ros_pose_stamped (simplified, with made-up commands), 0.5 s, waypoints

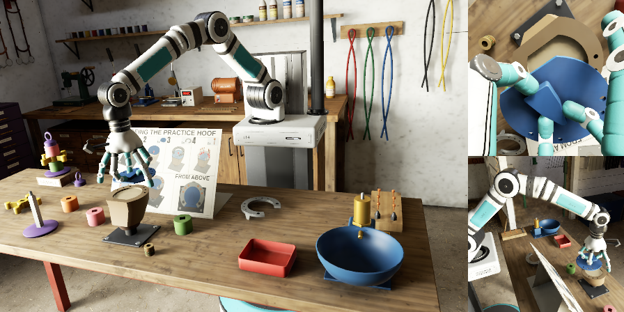R 619 -263 190, 0 1 -100, -100 0 0, 37, tips 0 -26 133, 89 -29 145, 16 21 133, -16 21 133, -89 -29 145. Base. Camera 1463 436 596, -87 -37 -33, -36 93 -9
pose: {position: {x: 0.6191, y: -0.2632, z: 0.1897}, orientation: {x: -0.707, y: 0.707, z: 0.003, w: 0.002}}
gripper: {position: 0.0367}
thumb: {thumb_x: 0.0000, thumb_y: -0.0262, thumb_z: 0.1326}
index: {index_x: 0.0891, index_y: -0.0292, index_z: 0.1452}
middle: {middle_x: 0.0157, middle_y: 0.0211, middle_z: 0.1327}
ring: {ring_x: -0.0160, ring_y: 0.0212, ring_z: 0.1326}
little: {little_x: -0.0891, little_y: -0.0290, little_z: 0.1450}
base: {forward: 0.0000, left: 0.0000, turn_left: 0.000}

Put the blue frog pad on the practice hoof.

pose: {position: {x: 0.6306, y: -0.2741, z: 0.1754}, orientation: {x: -0.707, y: 0.707, z: 0.003, w: 0.002}}
gripper: {position: 0.0215}
thumb: {thumb_x: 0.0000, thumb_y: -0.0248, thumb_z: 0.1321}
index: {index_x: 0.0895, index_y: -0.0290, index_z: 0.1450}
middle: {middle_x: 0.0103, middle_y: 0.0189, middle_z: 0.1298}
ring: {ring_x: -0.0096, ring_y: 0.0187, ring_z: 0.1294}
little: {little_x: -0.0898, little_y: -0.0288, little_z: 0.1451}
base: {forward: -0.0001, left: 0.0002, turn_left: 0.000}
